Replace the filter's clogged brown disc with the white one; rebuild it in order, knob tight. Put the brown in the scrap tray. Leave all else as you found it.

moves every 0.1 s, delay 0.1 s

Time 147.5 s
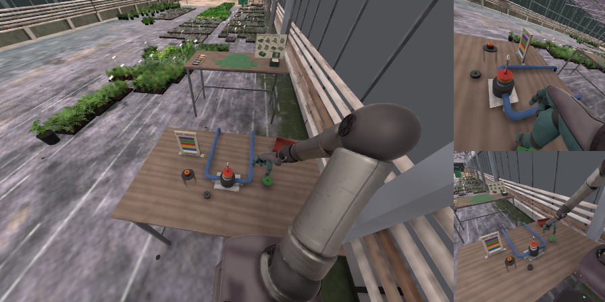C548 R545663361478596483437500578042t515508625i515586625m506543575r490540566l479539559e565543300

R534539497501510500500
R523530497501508500500
R512518498
hold
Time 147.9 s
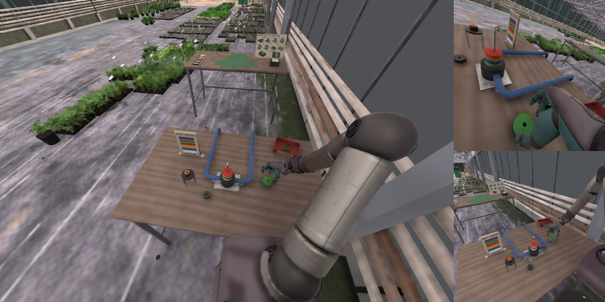C548 R557676361476596486447499585042t515508625i515586625m506543575r490540566l479539559e575551305

hold
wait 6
R499500499
hold
hold
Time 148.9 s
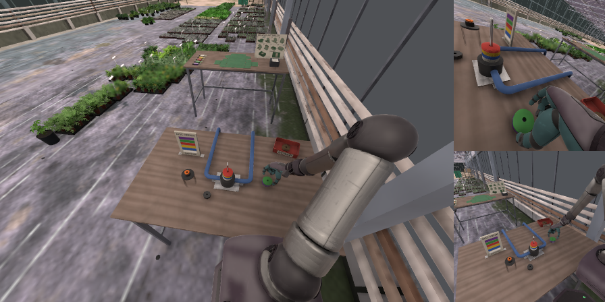C548 R558678361476596487449499586042t515508625i515586625m506543575r490540566l479539559e577552306

hold
R500505499
R500511499
R500515499
R500516499
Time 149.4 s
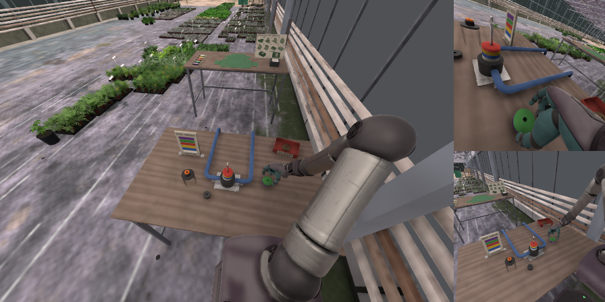C548 R558680361476596487449499586042t515508625i515586625m506543575r490540566l479539559e578553306

R499512499
hold
hold
R500500499t500505500i500494500
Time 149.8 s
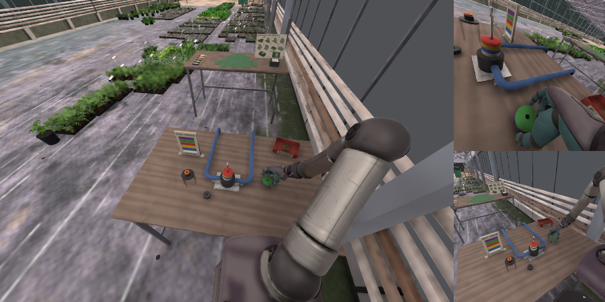C548 R558684360476596486449499586042t515508625i515586625m506543575r490540566l479539559e580556308

Rt500511500i500488500
Rt500511500i500488500
Rt500510500i500495500
Rt500501500i500496500m500500499
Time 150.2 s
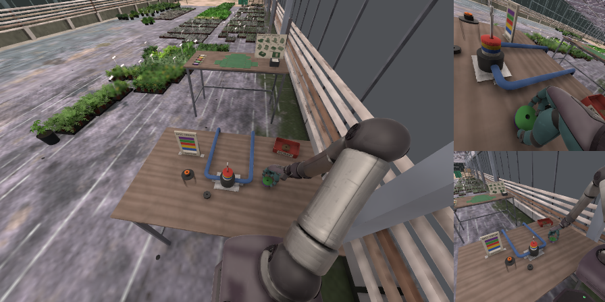C548 R558684360476596487449499586032t515514625i515578626m506543575r490540566l479539559e580556309

Rt501508499i501489499m500500497r500500498l500500498
Rt501514498i502482497r500500497
Rt501516497m500500497l501500497
Rt501519497i502481496m500500497r500500497
Rm500500497r500500497l501501498
Rm500500497l500500498
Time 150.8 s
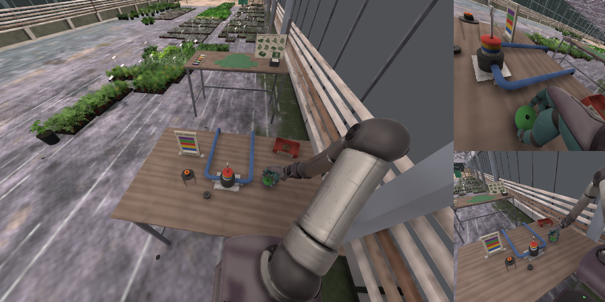C548 R558684360476596487449499586030t515514625i515576626m506544570r490540562l479539556e580556309

Rm500500497r500500497l500500498
hold
Rm500500497r500501497l500501498
hold
R500495499m500500497r500501498l500501498
R500488499
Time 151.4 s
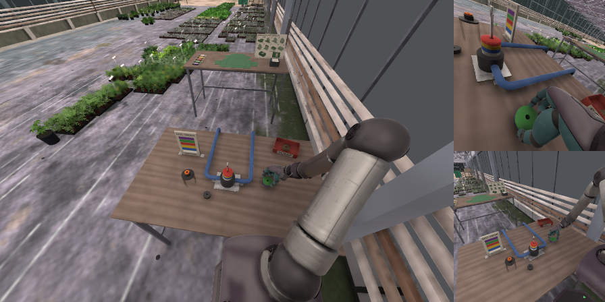C548 R558684360476596487449499586030t515514625i515576625m506544565r490541558l479540552e580556309

R496475499500497500500e486484490
R489462500500494500500m500501499r500501499l500501499e477476485
R478452501500490499500e468471482
R467446501500488500500e463469480
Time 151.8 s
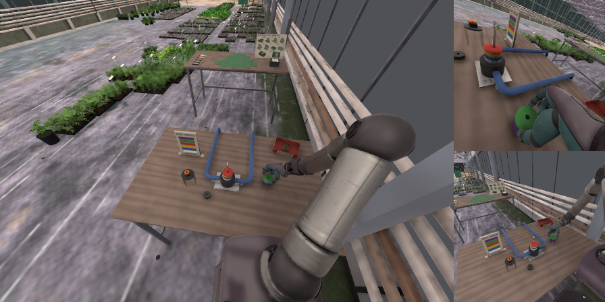C548 R556676361476596486446499584031t515514625i515576625m506544563r490541557l478541551e576552306

R458446501499486500500t500519497r499502499e461471479
R452448501499486500500e463475480
R447452502500486500500
R444455502500486500500
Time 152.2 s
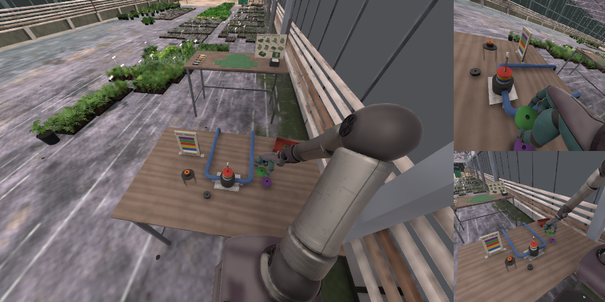C548 R543659361479596482434500575031t515514625i515576625m506545563r490543556l478542551e565542299

R441458502500486500500
R439461501500486500500
R438464502500486500500
R436468502500486501500
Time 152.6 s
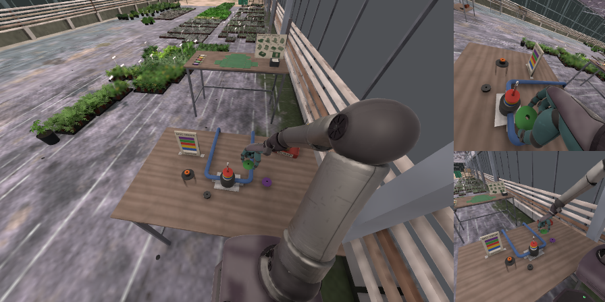C548 R525646362483596479423500564031t514514625i515576625m506545563r490543556l478542551e555537294

R441477502500487500500e485499502
R448487501500489500500
R461499500500492500500
R476509500500494501500
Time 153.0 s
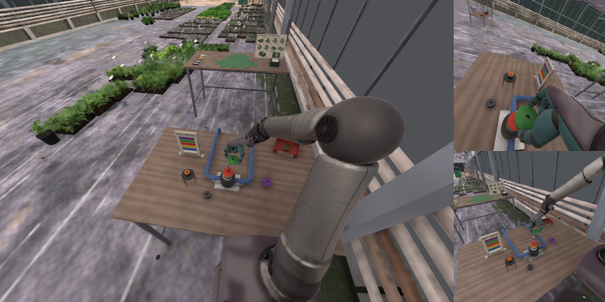C548 R506639363486596477415501553031t514514625i515576625m506545563r490543556l478542551e549536294

R488511500
R496509499
hold
hold
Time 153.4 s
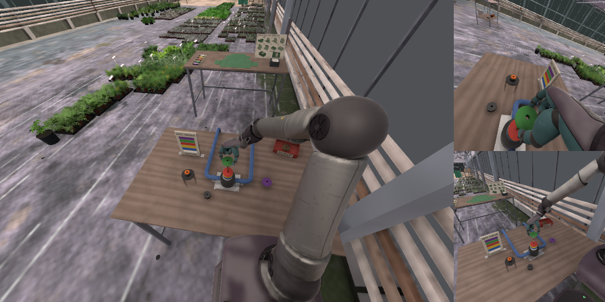C548 R501642363486596476413500549031t514514625i515576625m506545563r490543556l478542551e548538298

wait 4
R501499499
hold
R502499499
hold
Rt502519497
hold
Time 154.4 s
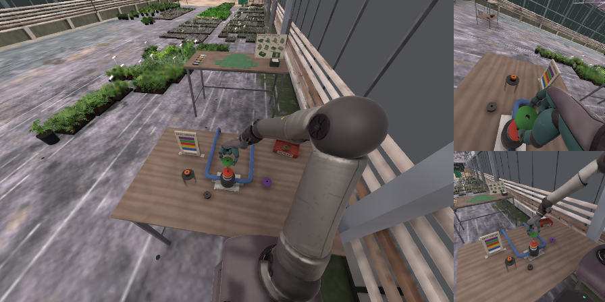C548 R502643363486596476413500549031t514514625i515576625m506545563r490543556l478542551e548538298

hold
R501502499
R501506499
R501511499
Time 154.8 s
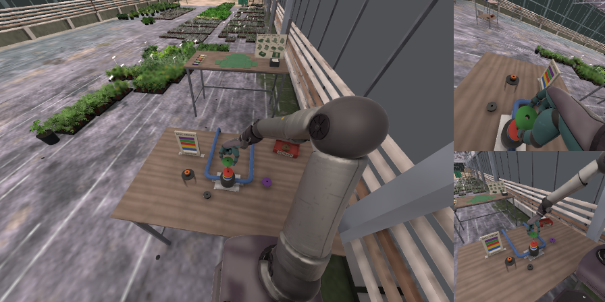C548 R502643363486596476413500549031t515514625i515576625m506545563r490543556l478542551e548538298

R501515499
R501525499
R501534499
R501539498e509517525
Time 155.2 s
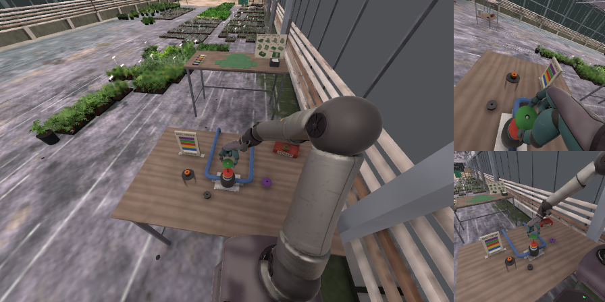C548 R502647363486596476413500549031t515514625i515576625m506545563r490543556l478542551e549540301

R501538498e509518525
R501530498e508515520
R501521498e505511514
R501512499e503507508
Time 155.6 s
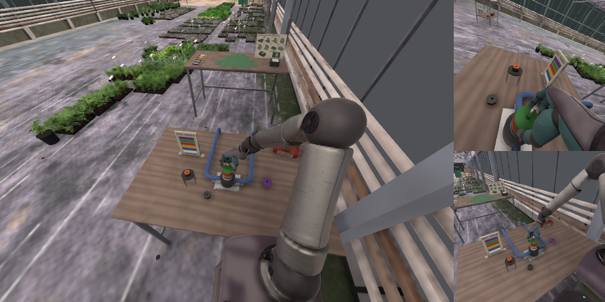C548 R502660363486596476413500549031t515514625i515576625m506545563r490543556l478542551e551545309

Re501504504
hold
hold
R501499499500499500500t501514498i502486498
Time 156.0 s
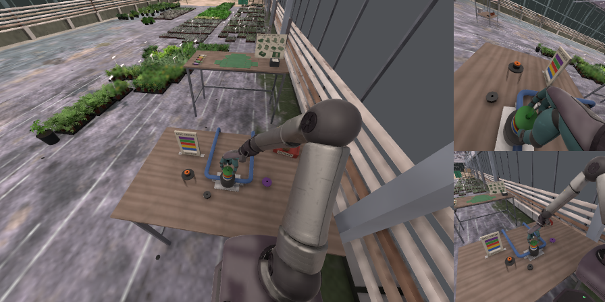C548 R502663363486596476413500549031t515514625i515576625m506545563r490543556l478542551e552546311

Rt500505500i500495500
Rt500499500i500501500
R500499499500501500500t500497500i500503500
Rt500495500i500505500
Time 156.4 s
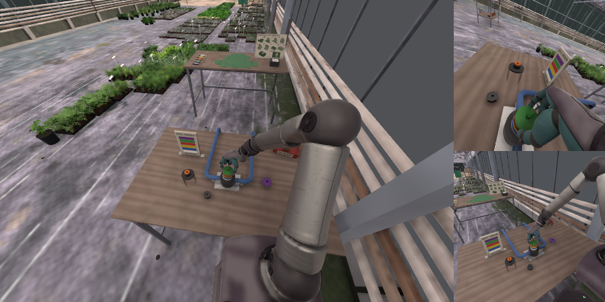C548 R502662363486596476413500549033t515513625i515578626m506545563r490543556l478542551e552547311

R500497499t500490500i500511500m500499505r500498504l500498504
R501490499t500494500i500509500m500498507r500499503l500499503
R501481499i500505500m500499509r500498507l501498506
R501468499t500501500m500500506r500500504
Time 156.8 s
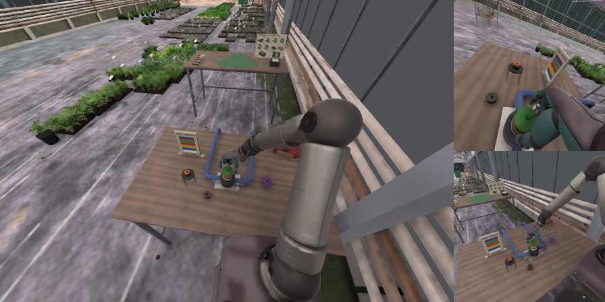C548 R502661363486596476413500550045t515505625i515588626m506543568r490542559l478540554e551546310

R501457499m500501504r500500504l500500503
R501449499r500500502l500500502e493479469
R503448498500501500500t500502500i500498500m500500502r500499503l501500503e495480468
R510457498500503500500t500503500m500500501l501499502
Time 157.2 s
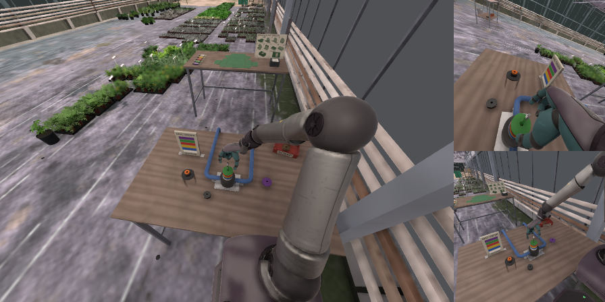C548 R502648363486596476413500550044t515506625i515588626m506544573r490541564l478540558e549541302

R520469498500506500500t500501500
R534487497500508500500t500504500i500496500m500500499
R547503497500510500500t500500499i500500499m501500500
R556518496500512500500t500505500i500496500m500500499
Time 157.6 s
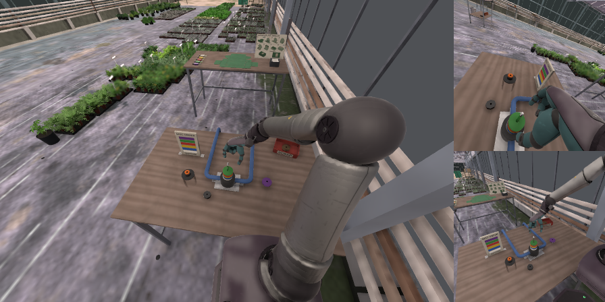C548 R509639363485596478417500555040t515509625i515585626m506544574r490540566l479539560e549536294

R560528496499513500500t500498500i500502500m500500501
R560536495499513500500
R559540496500513500500e527512513
R557543495500514500500e531515515
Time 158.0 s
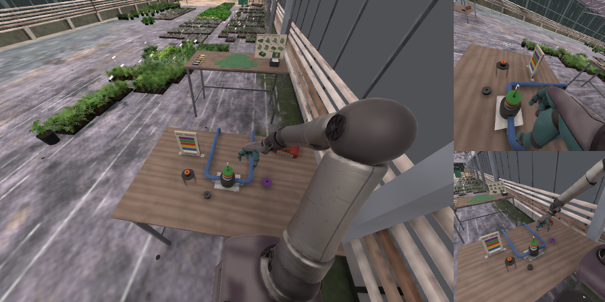C548 R527648362482596479425500566041t515509625i515586626m506543575r490540566l479539560e554537294

R556544496500514500500
R554547495500514500500
R551549496500514499500
R546550496500513499500
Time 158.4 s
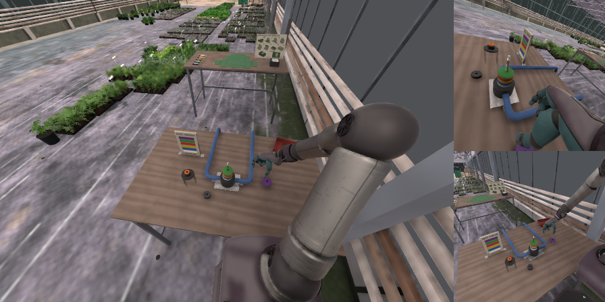C548 R544662361478596482436500577042t515508625i515586626m506543575r490540566l479539560e564542300

R540548496500512499500
R529541497501510499500e533525514
R519532497501507500500e527521510
R509520498501504500500e517513505
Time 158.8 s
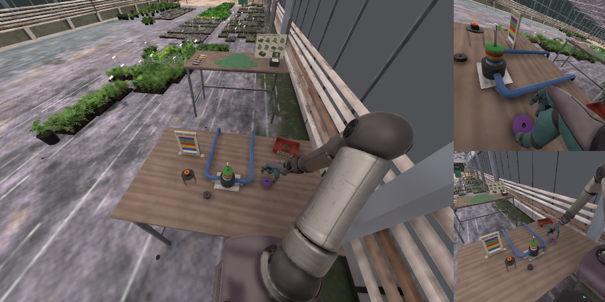C548 R556676361477596485446500584042t515508625i515586626m506543575r490540566l479539560e574550306

Re508507503
hold
hold
hold
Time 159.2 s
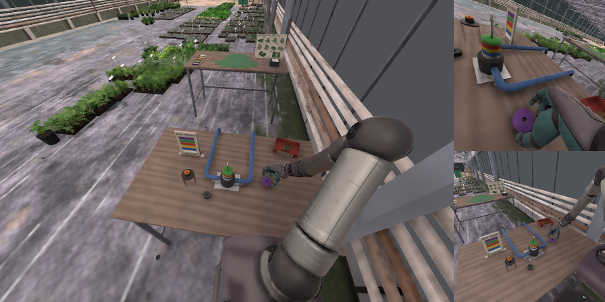C548 R558681360476596486449500586042t515508625i515586626m506543575r490540566l479539560e579554307

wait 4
R499499499
hold
hold
R499505499
R499511499
R499516499
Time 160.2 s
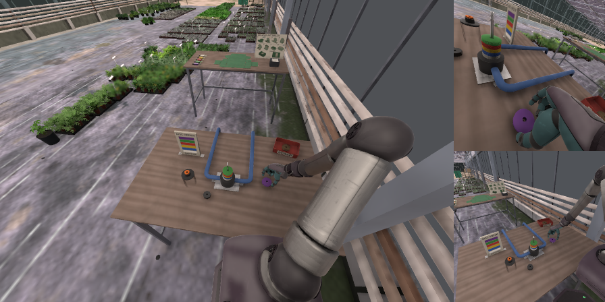C548 R558682361476596486449500586042t515508625i515586626m506543575r490540566l479539560e579554307

R499517499
R499513499
hold
hold
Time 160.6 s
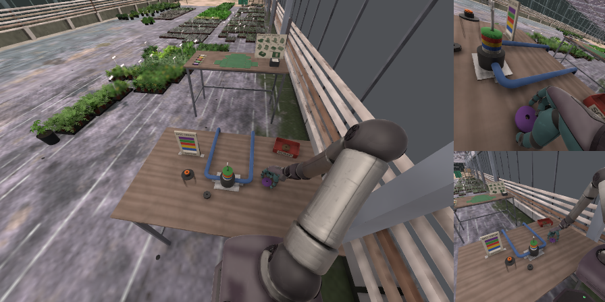C548 R557687360476596486449500586042t515508625i515586626m506543575r490540566l479539560e581558310

Rt500505500i500495500
Rt500511500i500489500
Rt500511500
Rt500510500
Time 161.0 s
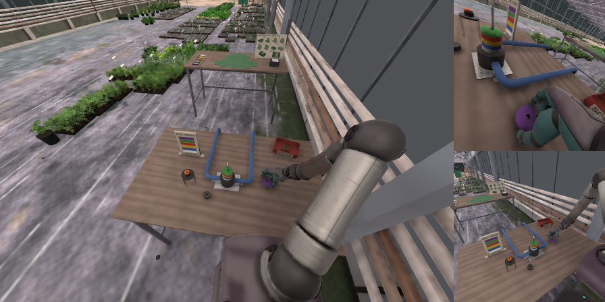C548 R557687360476596486449500586032t515514625i515579626m506543575r490540566l479539560e582558310

Rt500501499m500500499
Rt500507499i501489498m500500497r500500498l500501498
Rt501513498i502482497r500500497l501500497
Rt501516498i502483497m500500497
Rt502519497i502482497m500500497r500500497l501501497
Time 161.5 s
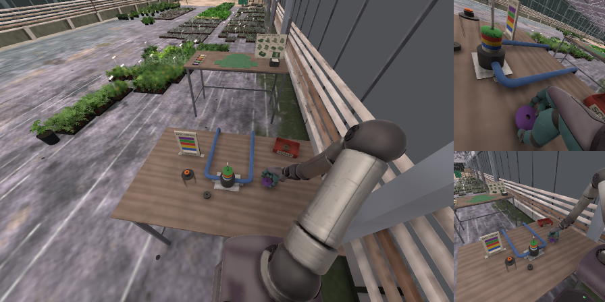C548 R557687360476596486449500586031t515514624i515577625m506544572r490540564l479539558e582558310

Rm500500497r500500497l501501497
Rm500500497
Rt501519497m500500497r500501497l500500498
hold
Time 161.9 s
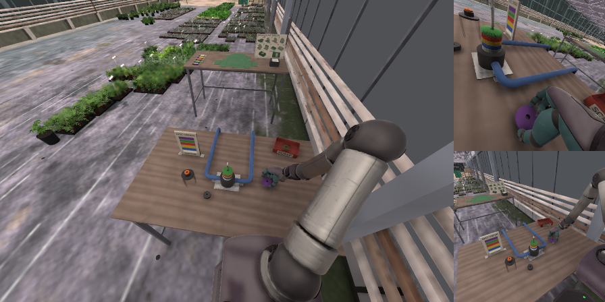C548 R557687360476596486449500586030t515515624i515577625m506544568r490540560l479540554e582558310

Rm500500497r500501497l500500498
hold
R500495500m500500497r500501498l500501498
R500487500
R496474500500497500500
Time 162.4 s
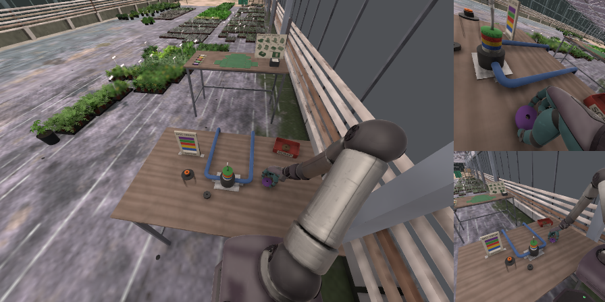C548 R557687360476596486449500586030t515515624i515577625m506544564r490542557l478541552e581558310

R489460500500494500500m500501499r499501499l500501499e475474485
R478450500500490500500e467468482
R468445500499488500500e463467479
R458445501499487500500
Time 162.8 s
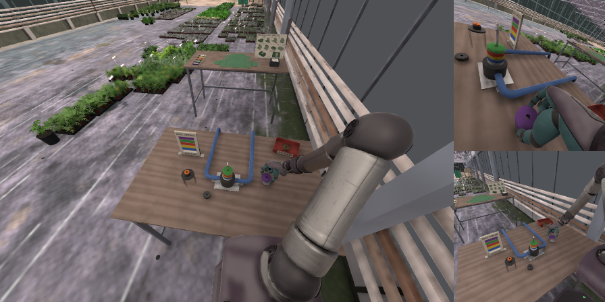C548 R553674361477596485443499582030t515515624i515577625m506545563r490543556l478542551e575551306

R452447501499486500500
R448450501500486500500
R445452501500486500500
R442455501500486500500
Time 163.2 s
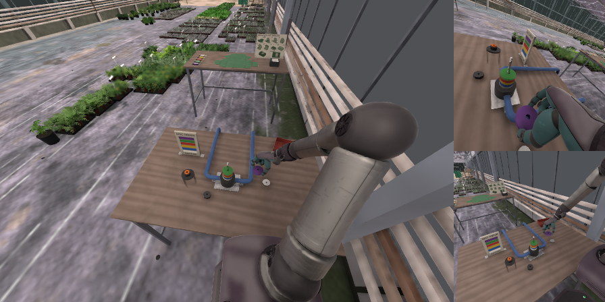C548 R539658362480596481431500573031t515515624i515577625m506545563r489543556l478542551e562542300

R440458502500486500500
R438461502500486500500
R437465502500486500500e481494494
R441473501500487501500
